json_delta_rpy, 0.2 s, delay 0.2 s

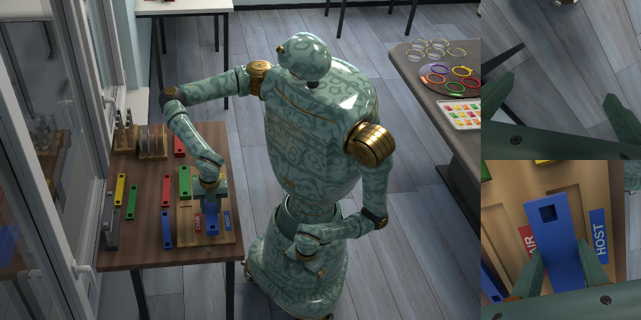R 443 -85 841, 1 0 -100, -82 57 0, 39. L 317 233 685, 0 0 -100, -18 98 0, 110. Base. Camera 1097 776 2029, -50 -55 -67, -75 66 2

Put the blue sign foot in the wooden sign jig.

{"right": {"position": {"x": -0.7, "y": 1.1, "z": -1.4}, "grip": 0.27}}
